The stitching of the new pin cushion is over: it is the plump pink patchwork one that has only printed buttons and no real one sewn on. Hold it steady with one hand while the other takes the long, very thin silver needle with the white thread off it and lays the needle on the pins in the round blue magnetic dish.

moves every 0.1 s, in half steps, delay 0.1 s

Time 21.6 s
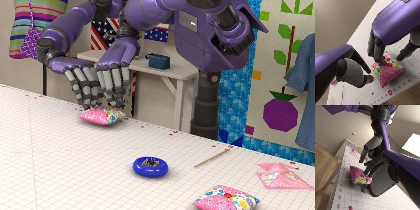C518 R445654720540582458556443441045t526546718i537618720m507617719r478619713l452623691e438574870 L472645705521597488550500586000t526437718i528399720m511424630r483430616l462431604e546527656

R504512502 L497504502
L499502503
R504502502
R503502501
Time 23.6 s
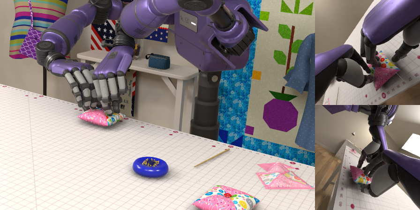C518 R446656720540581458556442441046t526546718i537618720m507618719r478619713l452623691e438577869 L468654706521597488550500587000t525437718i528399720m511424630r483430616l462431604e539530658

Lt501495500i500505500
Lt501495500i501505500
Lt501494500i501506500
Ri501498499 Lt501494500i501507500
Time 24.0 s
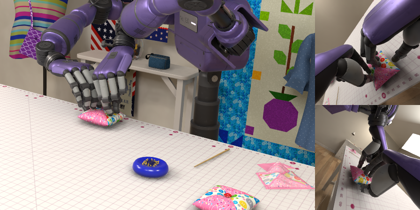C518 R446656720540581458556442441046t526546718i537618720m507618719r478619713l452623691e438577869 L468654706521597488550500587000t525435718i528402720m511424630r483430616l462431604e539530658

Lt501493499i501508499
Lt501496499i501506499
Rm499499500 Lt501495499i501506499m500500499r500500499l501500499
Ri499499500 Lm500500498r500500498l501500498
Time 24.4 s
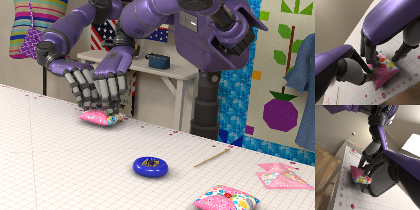C518 R446656720540581458556442441046t526546718i538617719m507618719r478619713l452623691e438577869 L468654706521597488550500587000t525432719i528406721m511424630r483430616l462431604e539530658

Lr500500497
Lm500500498
Ri500500501
Li500503499
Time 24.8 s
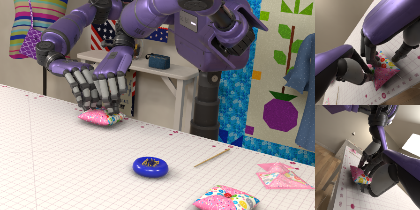C518 R446656720540581458556442441045t526546718i537617719m506618719r478619713l452623691e438577869 L468654706521597488550500587000t525433719i529409720m511424628r483430613l463431602e539530658

hold
R503502501501500502500m501500500
hold
Ri499499499
R503500501503500498500
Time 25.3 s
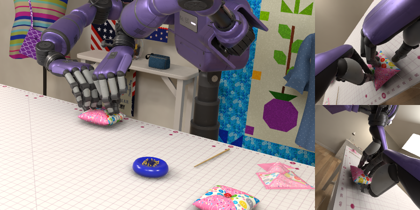C518 R446656720540582458556442441046t526546718i537618720m507618719r478619713l452623691e438577869 L468654706521597488550500587000t525433719i529409720m511424627r483430613l463431602e539530658

R500498500513502487500 L501500502
R499498498523504477500m500500499 L501500502
R501498497526504473500 L501498502
R503498498525506476500i501500500 L503496501
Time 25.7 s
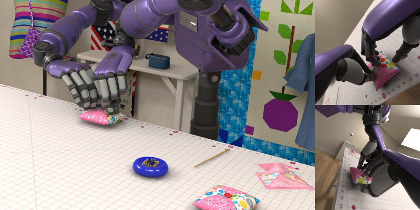C518 R445656720548581465550442435046t526546718i536617719m507618719r478619713l452623691e441580864 L468653706521597488550500587000t525433719i529410720m511424627r483430613l463431602e539530658

R506496499523510477500e528564458 L509494499
R506498499518510483500 L519490493
R504500502509506492500 L529478483t501493498l500500499e524512481
Rm499499501 L537462469e546510472
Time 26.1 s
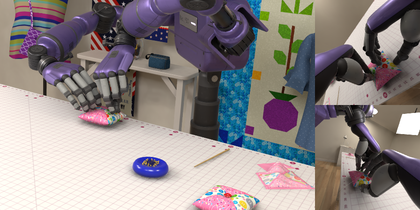C518 R446655720561576476536446424046t526546718i537617719m507618718r478619713l452623691e444587858 L470652705520597488550500586000t525432719i529412719m511424627r483430613l463431602e542530657

L544444453e570508465
L547438442e582512463
R504500502500502500500 L544444430e585522463
L541458429e572530469
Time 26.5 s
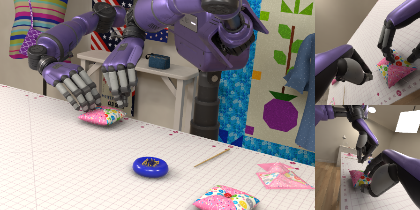C518 R446655720561575476535447423046t526546718i537617719m506618719r478619713l452623691e444586858 L477643698519597489551500586000t525430718i530413719m511424627r483430613l462431601e561532648

Rm501500500 L530476445
L517486466
R506500506 L509494488
hold
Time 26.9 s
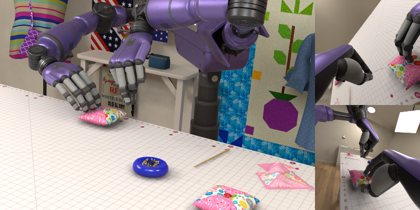C518 R446655719561575476535447423046t526546718i537617719m507618719r478619713l452623691e444586859 L485636684519598490551499586000t525429718i530413719m511424627r483430613l462431601e579539641

hold
hold
hold
hold
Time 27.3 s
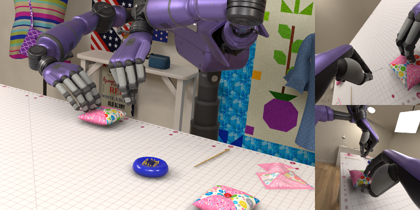C518 R446655720561575476534447423046t526546718i537617719m507618719r478619713l452623691e444586859 L485635683520597488550500586000t525429718i530413719m511424627r483430613l462431601e578538642

hold
Rm499500500
hold
hold
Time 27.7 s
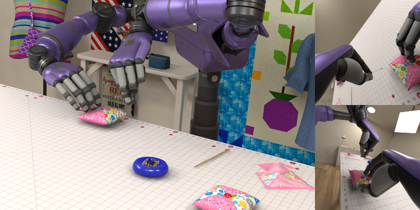C518 R446655720561575476534447423046t526546718i537617719m507618719r478619713l452623691e444586859 L485635683521597488550500586000t525429718i530413719m511424627r483430613l462431601e578538642

hold
hold
hold
Rm501500500
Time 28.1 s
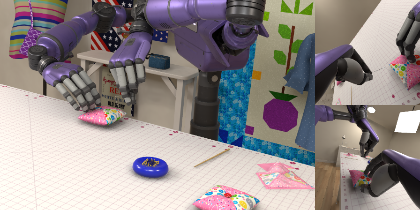C518 R446655720561575476534447423046t526546718i537617719m506618719r478619713l452623691e444586859 L485635683521597488550500586000t525429718i530413719m511424627r483430613l462431601e578538642

hold
hold
hold
hold
L506496487500502500500
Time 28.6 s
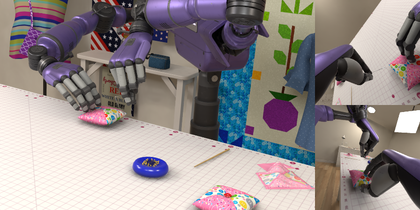C518 R446655720561575476534447423046t526546718i537617719m507618719r478619713l452623691e444586859 L485635683521597488550500586000t525429718i530413719m511424627r483430613l462431601e578538642

L514496468500504500500
L525494443501506502500
L530494426502508503500
Rm499500500 L534494420501508502500e577588473
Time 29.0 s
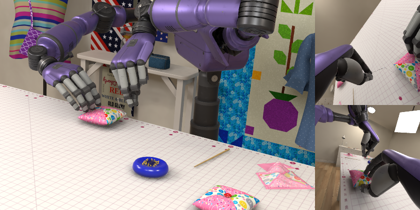C518 R446655720561575476534447423046t526546718i537617719m507618719r478619713l452623691e444586859 L487635676520597488553500585000t525429718i530413719m511424627r483430613l462431601e587545638

L535494418499508503500
L534496420498508501500
Rm500500501 L534498420497508502500
L534498420497508502500
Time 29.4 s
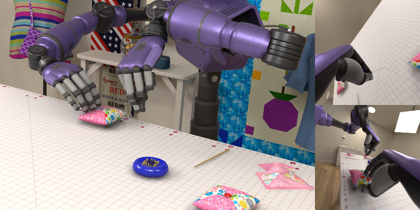C518 R446655720561575476535447423046t526546718i537617719m506618719r478619713l452623691e444586859 L495634656518598489560498580000t525429718i530413719m511424627r483430613l462431601e610571634

L536500416497506502500
L536500411496508500500
L535502410496508500500e536564514
L536504409497508502500e529554518
